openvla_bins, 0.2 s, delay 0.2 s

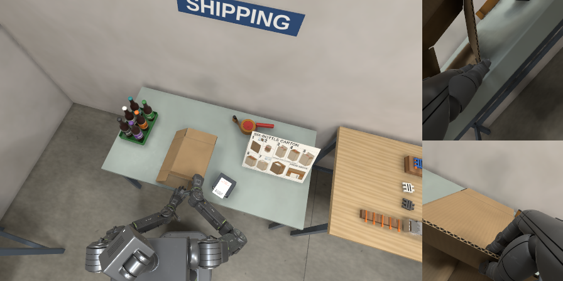R -106 232 1506, -24 5 97, 33 -93 14, 0, tips 12 26 103, 17 35 103, 4 38 103, -11 39 102, -23 40 92. L -213 398 1633, 2 19 98, -40 90 -17, 26, tips 46 -87 63, 22 -121 81, 2 -130 85, -15 -122 81, -33 -102 74. Base. Camera 2370, 0 -40 -91

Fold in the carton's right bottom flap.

114 119 126 113 124 131 0 128 128 128 128 128 128 128 128 128 128 128 128 128 128 128 128 128 128 128 128 128 34 128 128 128 128 128 128 129 128 128 128 128 128 128 126 126 128 128 128
